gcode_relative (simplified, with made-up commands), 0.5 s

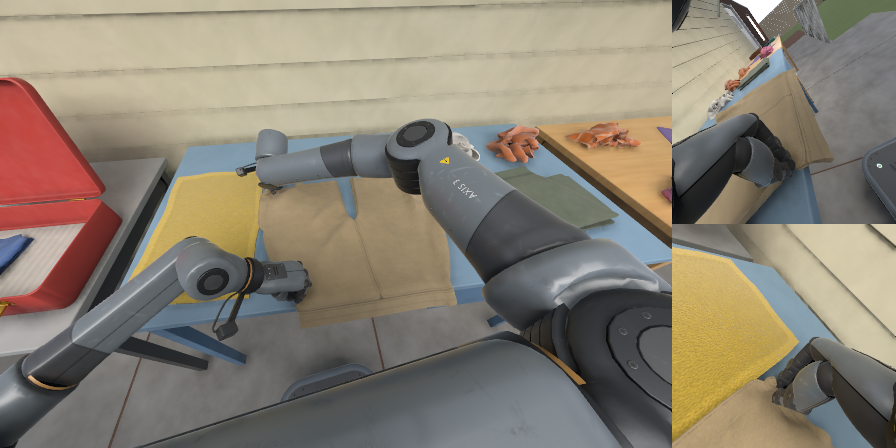R 713 50 838, -5 -1 -100, 97 23 -6, 0, tips 17 36 125, 24 52 125, 6 52 126, -13 48 121. L 328 21 838, 1 -7 -100, -14 99 -7, 0, tips 14 -41 124, 23 -45 123, 6 -50 125, -13 -48 121. Base. Head -14 52. Camera 122 -18 1347, 60 -15 -78, -25 -97 0

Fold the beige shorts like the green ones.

T1 G91 G1 X-1.7 Y-7.4 Z9.7 A0.3 B-0.4 C0.8 S0.0
T1 M100 (thumb) 2.5 13.4 -7.2
T1 M100 (index) -0.1 -7.3 -4.0
T1 M100 (middle) 0.0 -4.5 -2.2
T2 G91 G1 X-0.7 Y-6.2 Z7.8 A0.0 B-0.1 C-0.5 S0.0
T2 M100 (thumb) -0.7 0.8 0.9
